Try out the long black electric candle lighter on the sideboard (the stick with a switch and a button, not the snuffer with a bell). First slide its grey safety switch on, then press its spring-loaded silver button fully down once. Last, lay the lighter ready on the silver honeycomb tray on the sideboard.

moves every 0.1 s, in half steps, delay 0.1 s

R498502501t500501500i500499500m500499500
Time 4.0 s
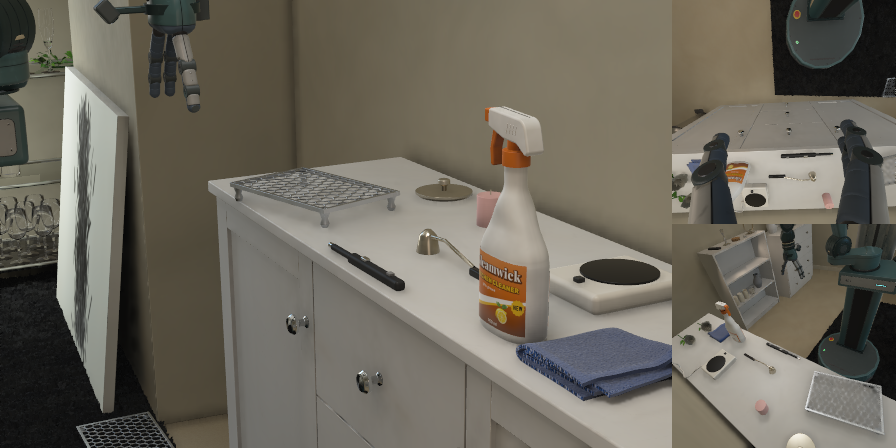C516 R451558577500600500457500590106t500437622i510562623m490562623e400483590

R509510507500502500500t500509500i500491500m500491500
R528522518499508498500t500512500i500488500m500488500
R546536528501514497500t500511500i500489500m500489500
R561548535501520497500t500509499i500490499m500490499
R572556542502528495500t500507499i500490499m500490499
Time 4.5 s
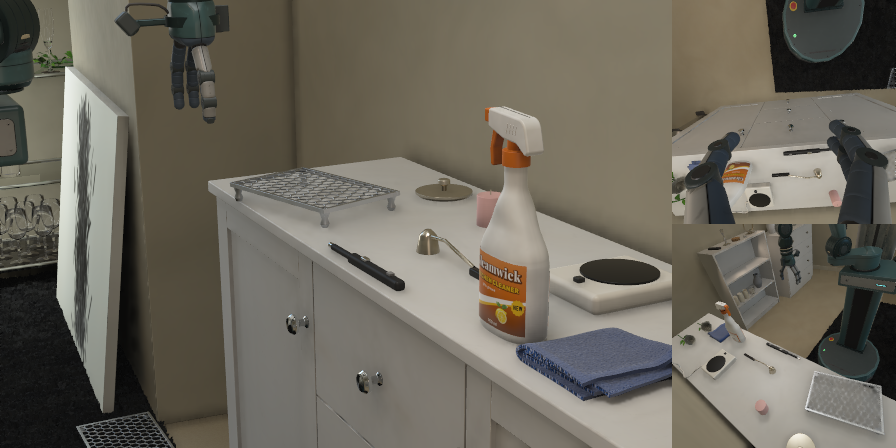C516 R459563581501600501464500593088t500448623i510550624m490550624e406484591

R581560548502534493500t500506500i500489500m500489500
R586564550502540493500t500506500i500488500m500488500
R586566552504544492500t500506500i500488500m500488500
R586566552504546492500t500507500i500488500m500488500
R586566550503546490500t500508500i500488500m500488500
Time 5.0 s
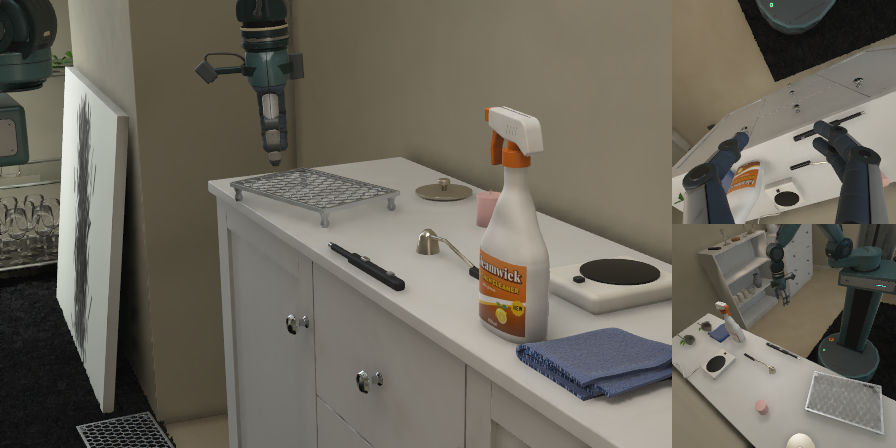C516 R484582595506600502503498600060t500459622i510533623m490533623e433495598

R584570551503546490500t500509500i500489500m500489500
R583572549503546490500t500509500i500495500m500495500
R580574546504544492500t500509500i500495500m500495500
R575578543502540493500t500509500i500499500m500499500
R567576540502534493500t500507499i500492499m500492499
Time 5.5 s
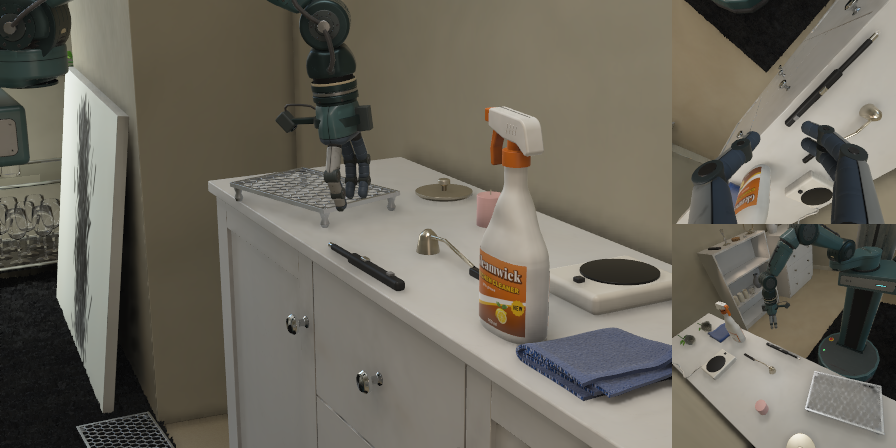C516 R504599607512599501539495592039t500470622i510523623m490523623e449510606

R559570534502526493500t500503500i500499500m500499500
R545558524501518496500t500505499i500496499m500496499
R531546516501510496500t500513497i500492498m500492498
R519530510t500502500i500502500m500502500
R508514504499502498500t500499501
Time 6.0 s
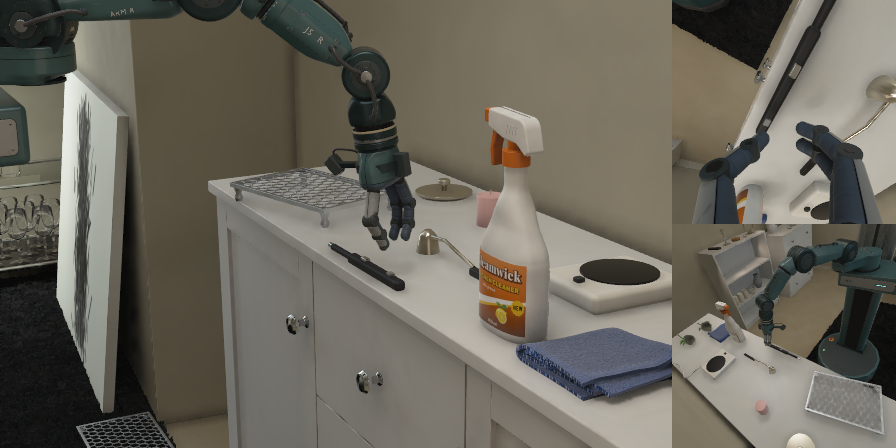C516 R517615614515599499555492583022t500481621i510517622m490517622e459531613

hold
R500502500
hold
R498502501
hold
hold
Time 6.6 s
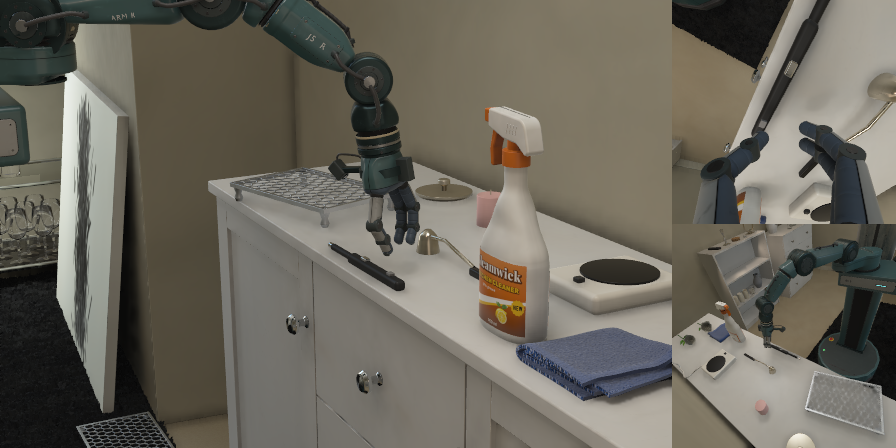C516 R518616614515599499555492583030t500477622i510522623m490522623e459534614

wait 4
R501514496
R503528490
R504528492
R501522497
R500518500
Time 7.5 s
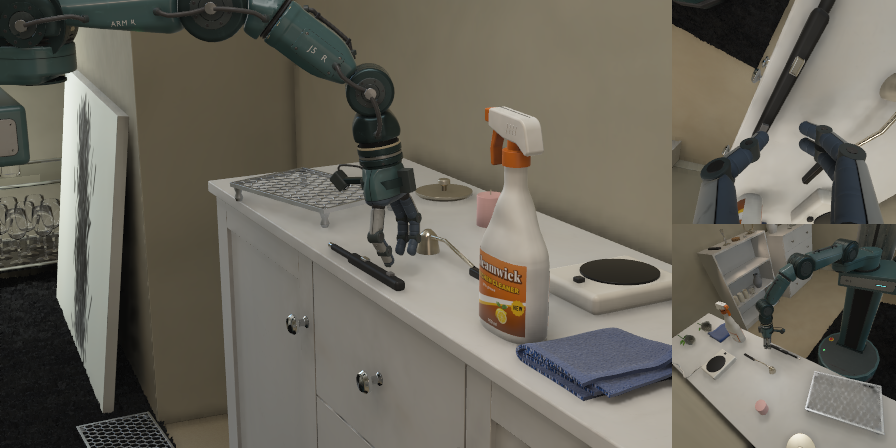C516 R519620613515599499555493583030t500477622i510522623m490522623e460538613

R498514501
R498512501
R499514503
R499512504
R498512505
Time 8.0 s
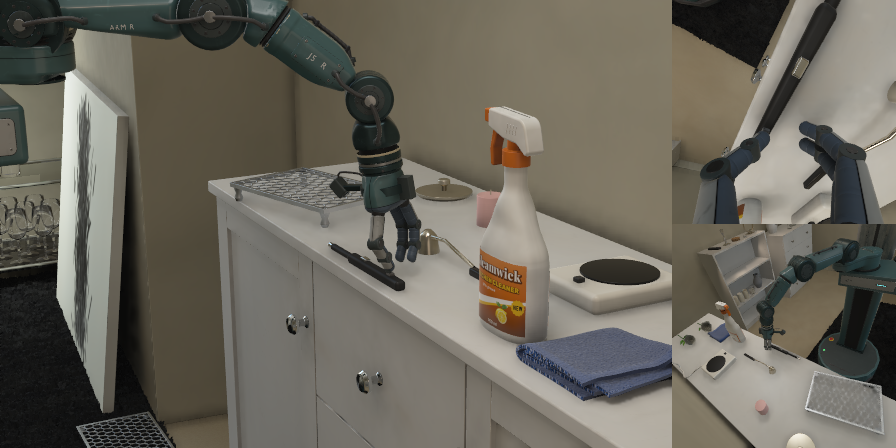C516 R518622613516599498555493583029t500479621i510522623m490522623e460541614

R496512508t500498501
R496512508
R496512508
R496510508t500497501
R498502505t500497502
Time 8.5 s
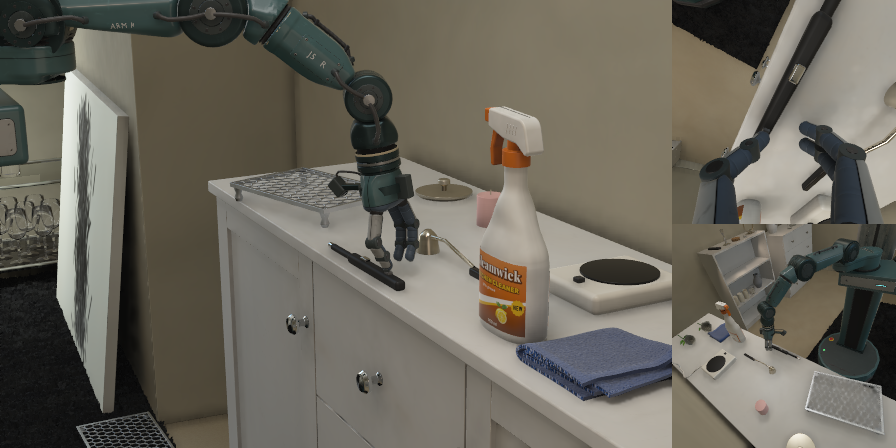C516 R518622614515599498555493583029t500478621i510522623m490522623e460539615

R498490505
R491484516
R482484532t500501500
R474492547t500502499
R471498557
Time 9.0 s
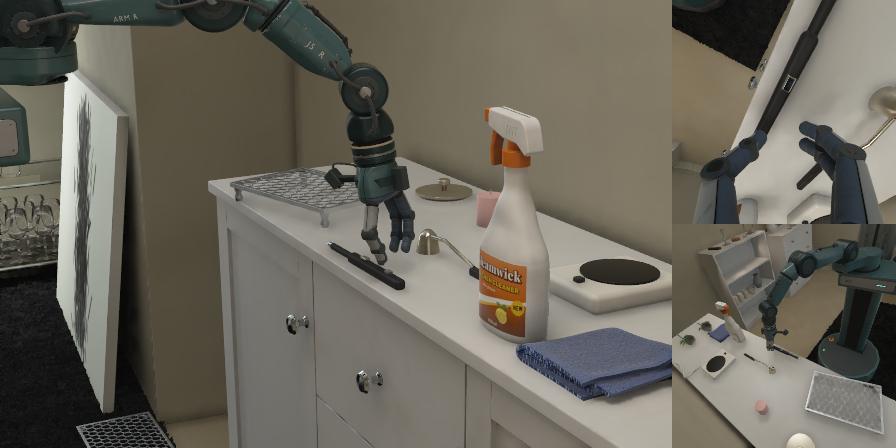C516 R516620619515599499555493583032t500475623i510522623m490522623e459534617

R474502552
R479502542
R487502522
R494502508
hold
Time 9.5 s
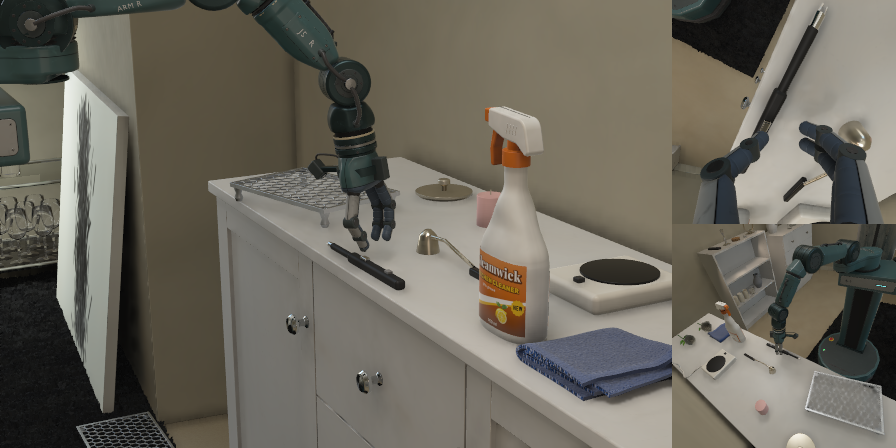C516 R510619630516599498555492583030t500477622i510522623m490522623e458529624

R498502501
hold
hold
R500508500500498500500
R503516501
R503518501
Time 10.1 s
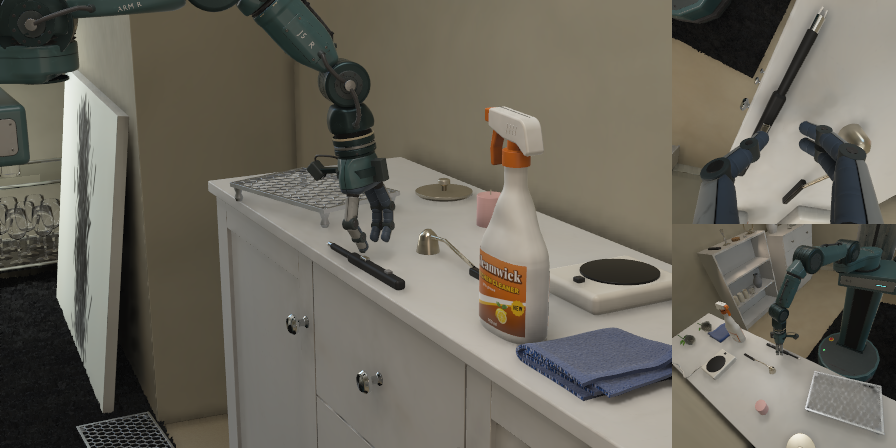C516 R510621631515599499555493583030t500477622i510522623m490522623e458529624

R500518500
R497516499
R498520501
R500522500
R500522500
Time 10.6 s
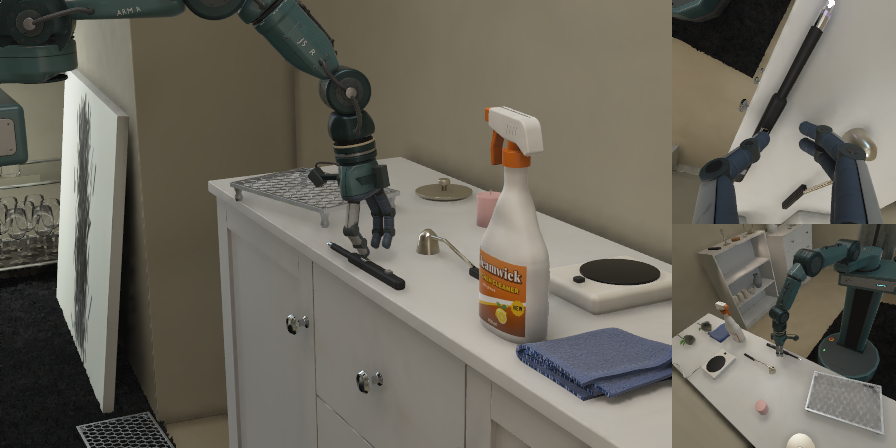C516 R510623631515599498555493584029t500479621i510522623m490522623e458532625

R501522502t500498502
Rt500497502
Rt500496503
hold
R501518502t500495503
R501500502t500495503
R501482502504502499500t500495503
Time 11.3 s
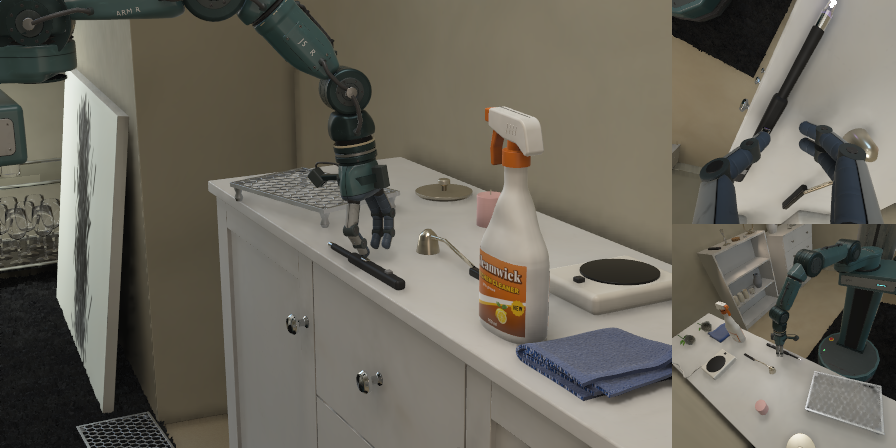C516 R510622631515599498554494584029t500479621i510522623m490522623e458533625

R499480498503514503500t500495503
R499484490505528507500t500500501
R498492482505534509500t500503498
R499498475503536509500
R499504468503534509500
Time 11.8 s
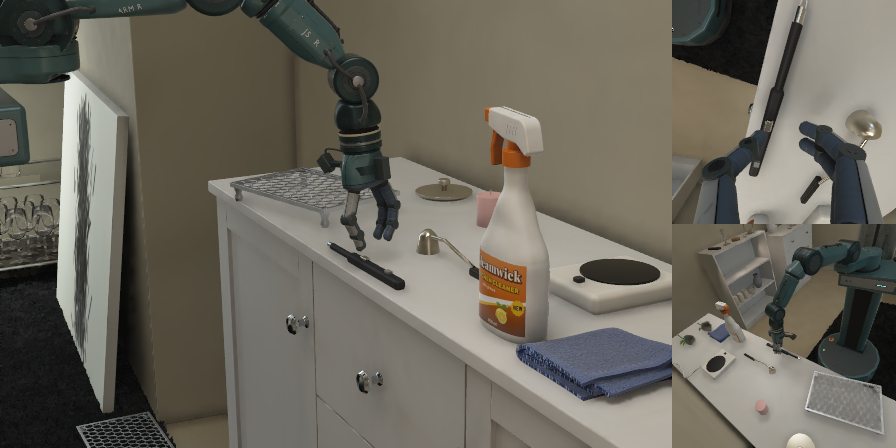C516 R510619628509600498571494571032t500476623i510522623m490522623e458530624

R499508467503534509500
R498514471503534509500
R499520479503532509500
R500530489502520506500
R501538496
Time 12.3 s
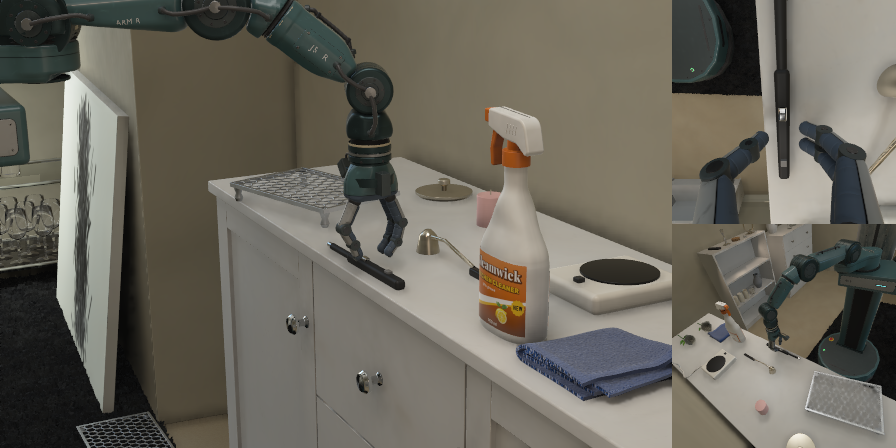C516 R510622621500600500589500546030t500477622i510522623m490522623e460538619

R499530498
R500514500
hold
hold
Rt500503500i500497500m500497500
Rt500511500i500489500m500489500
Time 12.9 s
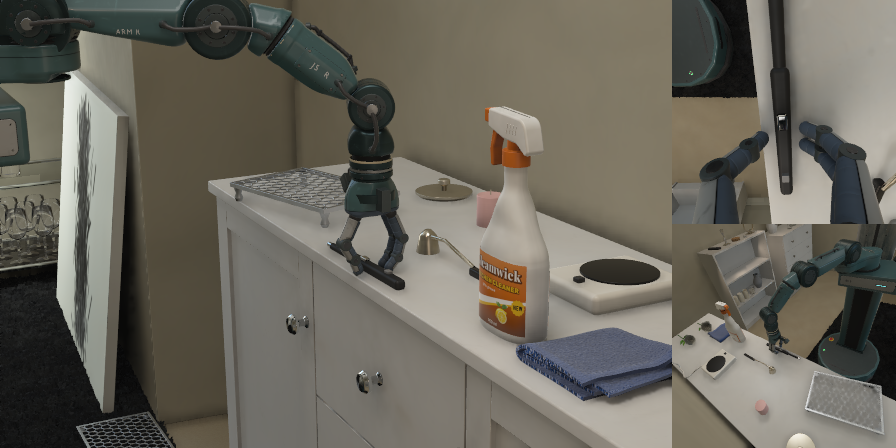C516 R510627621500600500589500545030t500478622i510521623m490521623e460544619

Rt500504499i500497499m500497499
Rt500502500i500498500m500498500
Rt500504500i500496500m500496500
Rt500503501i500497501m500497501
Rt500504500i500496500m500496500
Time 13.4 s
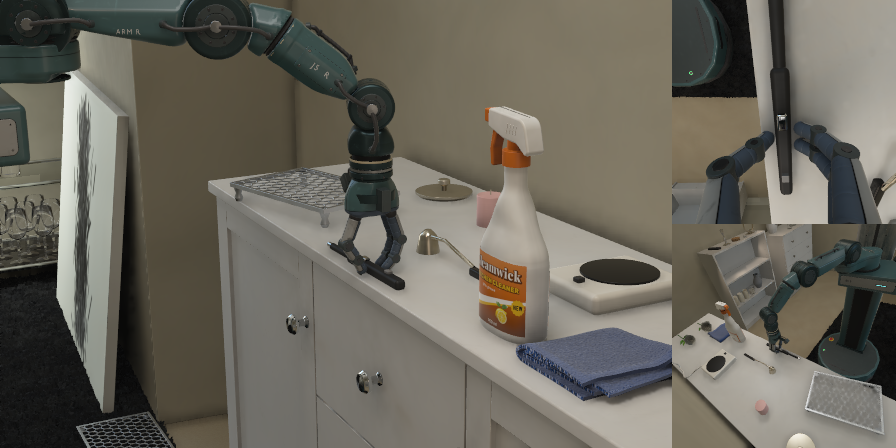C516 R510627621500600500589500545017t500484622i510515623m490515623e460544619

Rt500501500i500499500m500499500
Rt500507497i500495498m500495498
Rt500513494i500490496m500490496
Rt500516492i500488495m500488495
hold
Ri500487495m500487495
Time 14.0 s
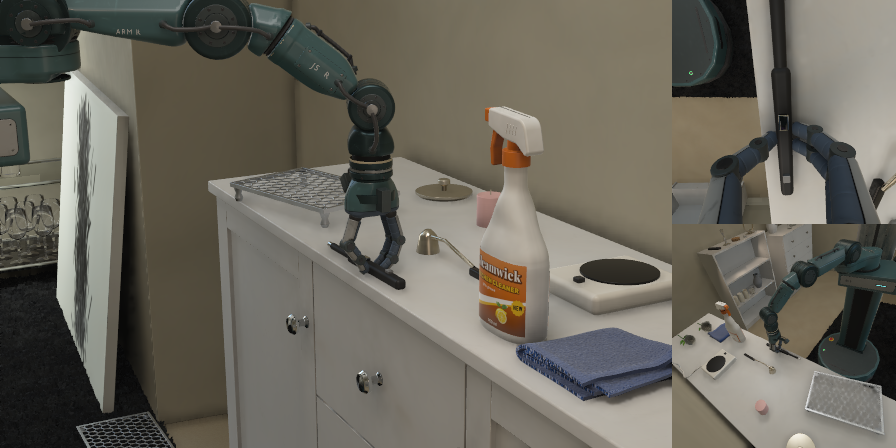C516 R510627621500600500589500545011t500488621i510513623m490513623e460544619

Rt500514494
hold
R498496501
R497474503
R497450510
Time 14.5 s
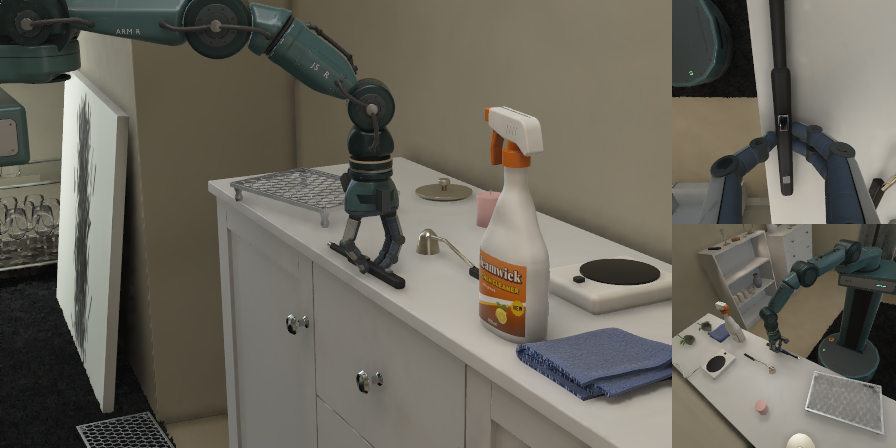C516 R510626621500600500589500545011t500487621i510513623m490513623e460543619

R489432529
R479426554500498500500
R470442583500494500500
R462466603500492500500
R459484612500490500500
